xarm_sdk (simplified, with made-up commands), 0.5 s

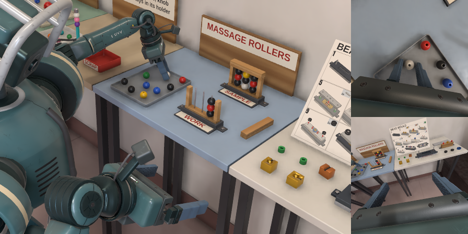R 374 -157 274, 62 66 -42, 73 -68 0, 110. L 308 710 21, 38 0 -92, 2 -100 1, 33. Base. Camera 385 -776 820, -2 84 -55, 100 5 4
right.set_servo_cartesian([373.7, -156.6, 273.6, -180.0, -65.1, 47.0])
right.set_gripper_position(850)
left.set_servo_cartesian([307.7, 710.1, 21.2, 179.5, -22.4, 1.3])
left.set_gripper_position(253)
base.move(0.0, 0.0, 0.0)

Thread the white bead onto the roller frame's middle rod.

right.set_servo_cartesian([373.7, -156.6, 273.5, -179.9, -65.1, 46.9])
left.set_servo_cartesian([307.6, 710.2, 21.3, 179.5, -22.4, 1.3])
left.set_gripper_position(0)
